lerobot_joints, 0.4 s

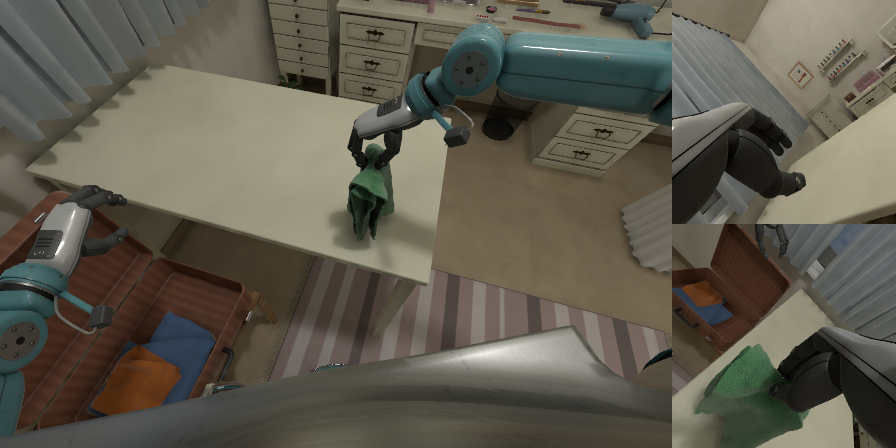R joints 92 51 -95 106 94 -48 -13, 475 -142 1007, 0 0 -100, 41 91 0, 6, tips 15 38 123, 20 59 125, 4 59 125. L joints -19 28 14 129 36 -24 -3, 449 313 986, 69 -12 -71, -70 12 -70, 37, tips 15 -21 124, 21 -73 126, 4 -73 125. Torso joints 350. Base. Head -10 58. Camera 122 -12 1391, 52 -9 -85, -17 -99 0
{"right_j1.pos": 92.2, "right_j2.pos": 50.6, "right_j3.pos": -94.6, "right_j4.pos": 106.1, "right_j5.pos": 93.9, "right_j6.pos": -47.6, "right_j7.pos": -13.2, "right_grip.pos": 6, "right_thumb_x.pos": 15.2, "right_thumb_y.pos": 38.2, "right_thumb_z.pos": 123.0, "right_index_x.pos": 19.8, "right_index_y.pos": 59.1, "right_index_z.pos": 125.0, "right_middle_x.pos": 4.4, "right_middle_y.pos": 59.1, "right_middle_z.pos": 124.7, "left_j1.pos": -19.1, "left_j2.pos": 27.8, "left_j3.pos": 13.5, "left_j4.pos": 129.4, "left_j5.pos": 35.8, "left_j6.pos": -24.3, "left_j7.pos": -3.4, "left_grip.pos": 38, "left_thumb_x.pos": 14.6, "left_thumb_y.pos": -21.0, "left_thumb_z.pos": 124.4, "left_index_x.pos": 21.2, "left_index_y.pos": -72.9, "left_index_z.pos": 125.5, "left_middle_x.pos": 4.1, "left_middle_y.pos": -72.8, "left_middle_z.pos": 125.4, "t1.pos": 349.9, "forward.pos": 0.0, "left.pos": 0.0, "turn_left.pos": 0.0, "pan.pos": -9.9, "tilt.pos": 58.0}

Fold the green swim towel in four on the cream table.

{"right_j1.pos": 93.2, "right_j2.pos": 52.2, "right_j3.pos": -95.1, "right_j4.pos": 109.5, "right_j5.pos": 86.3, "right_j6.pos": -46.0, "right_j7.pos": 0.3, "right_grip.pos": 0, "right_thumb_x.pos": 20.5, "right_thumb_y.pos": 72.0, "right_thumb_z.pos": 104.8, "right_index_x.pos": 19.7, "right_index_y.pos": 34.3, "right_index_z.pos": 113.3, "right_middle_x.pos": 5.0, "right_middle_y.pos": 46.6, "right_middle_z.pos": 118.5, "left_j1.pos": -19.1, "left_j2.pos": 27.8, "left_j3.pos": 13.5, "left_j4.pos": 129.4, "left_j5.pos": 35.8, "left_j6.pos": -24.3, "left_j7.pos": -3.4, "left_grip.pos": 38, "left_thumb_x.pos": 14.8, "left_thumb_y.pos": -20.8, "left_thumb_z.pos": 124.4, "left_index_x.pos": 21.2, "left_index_y.pos": -72.9, "left_index_z.pos": 125.5, "left_middle_x.pos": 4.1, "left_middle_y.pos": -72.2, "left_middle_z.pos": 125.4, "t1.pos": 350.0, "forward.pos": -0.2, "left.pos": 0.2, "turn_left.pos": 0.0, "pan.pos": -9.9, "tilt.pos": 57.9}
